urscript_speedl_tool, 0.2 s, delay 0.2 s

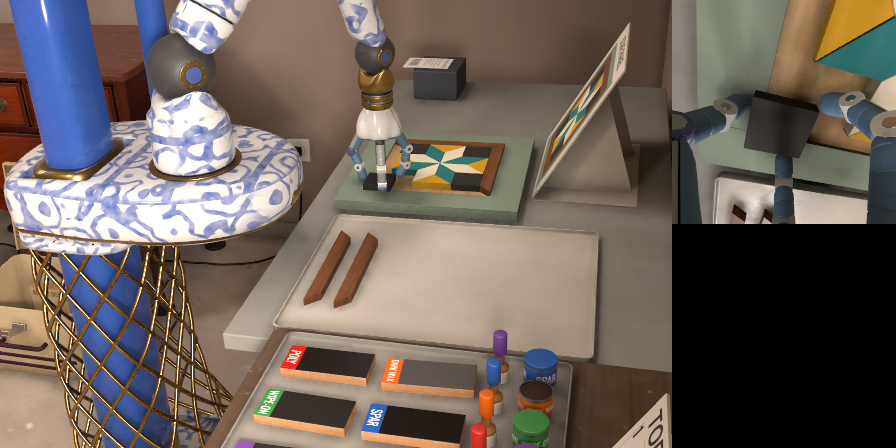R 40 754 1624, 1 100 0, 86 0 -51, 67, tips 0 -41 147, 37 20 147, -36 21 147. Base. Camera 1594, -3 46 88, 100 7 0

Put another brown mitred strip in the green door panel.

speedl(in_tool([-0.006, 0.000, -0.004, -0.21, 0.33, 0.00]), a=5)
rq_move(131)
set_thumb([0.000, 0.000, 0.000])
set_index([0.000, 0.000, 0.000])
set_middle([-0.002, 0.000, -0.005])
set_base([0.000, 0.000, 0.00])
